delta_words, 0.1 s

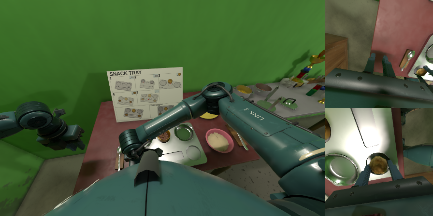R -97 520 162, 0 100 3, 16 2 -99, 49. L -351 437 194, 0 100 1, 99 0 17, 22. Base. Camera 549, 0 72 69, 100 0 0

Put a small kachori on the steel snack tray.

R down 5 open 17 L right 0
